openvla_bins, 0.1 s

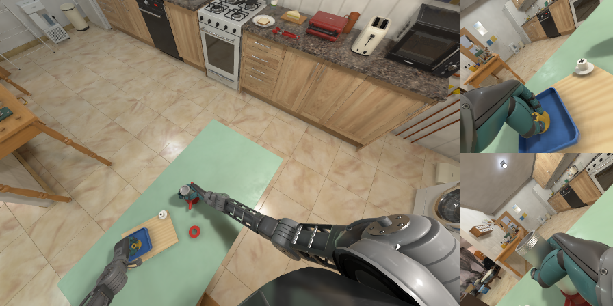R -258 225 804, -92 38 3, -33 -84 42, 0, tips 16 41 121, 21 59 122, 5 49 122, -12 56 119. L -475 463 769, -2 45 89, 58 74 -36, 16, tips 16 -30 124, 24 -57 126, 7 -64 125, -10 -43 56. Base. Camera 1740, 0 -44 -90

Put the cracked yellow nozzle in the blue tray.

128 128 128 128 128 128 0 128 128 128 128 128 128 128 128 128 128 128 128 128 124 120 128 128 128 63 128 130 128 128 126 128 128 126 128 128 128 128 128 128 128
